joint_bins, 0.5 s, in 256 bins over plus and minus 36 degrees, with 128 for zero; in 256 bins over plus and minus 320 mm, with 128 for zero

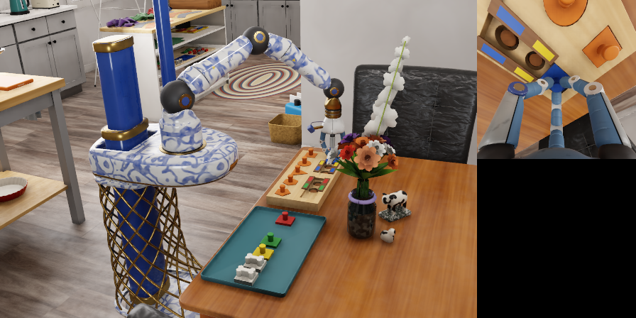R joints -59 61 -29 78 35 50 -84, 478 367 792, -1 1 -100, -23 97 1, 14, tips 0 -14 146, 13 7 146, -14 8 146. Torso joints 532. Base. Camera 943 -1432 1604, -39 83 -41, 91 40 -6

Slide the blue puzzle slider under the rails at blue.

135 117 131 151 127 116 113 0 128 128 128 128 128 128 128 128 128 128 128 128 128
